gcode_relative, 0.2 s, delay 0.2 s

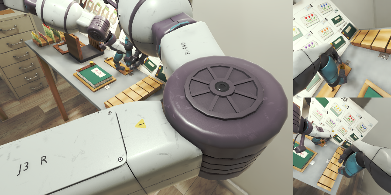R 720 43 191, -34 -4 -94, 93 13 -34, 14, tips 21 40 153, 34 75 154, 10 75 155. L 810 220 13, 0 -1 -100, -93 38 -1, 12, tips 24 -36 133, 26 -81 136, 9 -55 92. Base. Camera 369 -446 578, 48 54 -69, 78 -62 6

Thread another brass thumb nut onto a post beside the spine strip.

T1 G91 G1 X0.0 Y0.0 Z0.0 A0.0 B0.0 C0.0 S13.8
T2 G91 G1 X0.0 Y0.0 Z0.0 A0.0 B0.0 C0.0 S5.4
T2 M100 (thumb) 0.1 -2.0 0.1
T2 M100 (index) -0.3 2.8 0.0
